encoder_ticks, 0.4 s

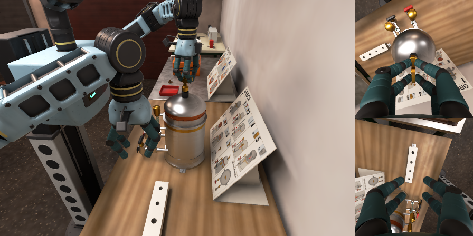R joints 133 78 -106 121 -69 107 36, 360 -315 330, 0 0 -100, -99 -16 0, 36, tips 19 -26 131, 19 26 131, -19 26 131, -19 -26 131. L joints 122 14 -97 78 -60 98 129, 457 14 374, -1 0 -100, 42 91 0, 1, tips 19 7 130, 19 -10 130, -19 -9 130, -19 8 131. Torso joints 652. Base. Camera 492 -646 634, -9 83 -55, 100 10 -2
3556,2938,843,3426,1265,3269,2453,36,19,-26,131,19,26,131,-19,26,131,-19,-26,131,3437,2205,944,2935,1370,3158,3519,1,19,7,130,19,-10,130,-19,-9,130,-19,8,131,652,0,0,2048

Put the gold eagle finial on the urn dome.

3557,2938,843,3427,1265,3269,2453,36,19,-26,130,19,26,130,-19,25,130,-19,-25,130,3377,2203,1028,2945,1301,3204,2880,0,19,-19,113,19,31,95,-19,32,94,-19,-33,95,652,0,0,2048
